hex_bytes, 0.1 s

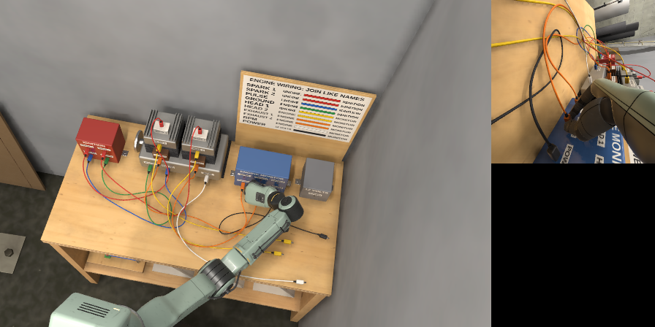R 154 1695 717, 15 75 65, -99 8 12, 0, tips 21 43 149, 22 69 150, 8 54 75, -13 52 67. Base. Camera 1746, 5 90 44, 100 -6 0

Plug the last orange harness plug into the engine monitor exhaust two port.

7E680181B800800800FF9800800800800800800800800800800800800800800800
